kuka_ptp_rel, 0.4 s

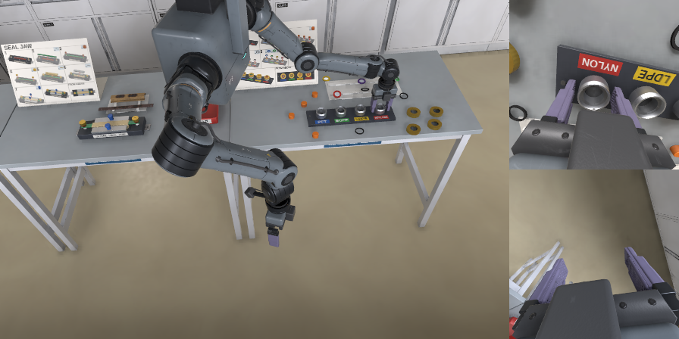R joints -40 122 7 130 -47 -3 142, 322 -382 234, 0 0 -100, 0 -100 0, 94. L joints 32 14 18 46 -11 -81 -80, 562 458 35, -1 0 -100, -93 -37 1, 59. Torso joints 605. Base. Camera 503 -976 1265, -24 59 -77, 95 30 -6

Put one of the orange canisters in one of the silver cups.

R: PTP_REL {A1 0.04, A2 -0.03, A3 -0.05, A4 0.02, A5 -0.02, A6 -0.01, A7 -0.02}
L: PTP_REL {A1 -5.19, A2 -3.19, A3 3.42, A4 17.54, A5 -2.54, A6 -11.95, A7 1.38}
L: GRIP(53.6)
